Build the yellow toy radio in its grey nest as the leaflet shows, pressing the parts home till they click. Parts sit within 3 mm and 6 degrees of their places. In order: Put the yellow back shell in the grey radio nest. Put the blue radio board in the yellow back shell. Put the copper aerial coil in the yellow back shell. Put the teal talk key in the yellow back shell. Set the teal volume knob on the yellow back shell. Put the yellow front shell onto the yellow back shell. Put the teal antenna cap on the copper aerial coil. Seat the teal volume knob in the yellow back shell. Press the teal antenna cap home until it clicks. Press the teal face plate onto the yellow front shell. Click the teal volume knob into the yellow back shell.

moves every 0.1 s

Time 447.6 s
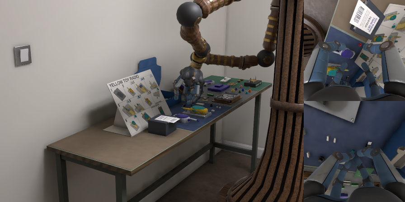C516 R562685884493599512450486585005t500487679i525500678m500512679r475500679e671616872 L540653791466594509428480433080t500550679i550500679m500450679r450500679e540535699

R503504496504492503500
R503505496505489504500
R503504496505489504500
R503505496504491504500
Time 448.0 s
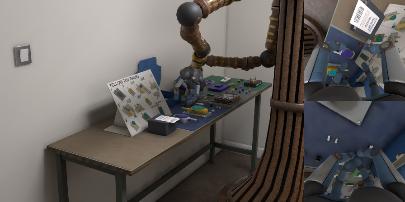C516 R562687883487598517439478576005t500487679i525500678m500512679r475500679e676617871 L540653791466594509428480433080t500550679i550500679m500450679r450500679e540535699

R502504497503493503500
R502503499502496502500
R501502500501498501500
R501502500
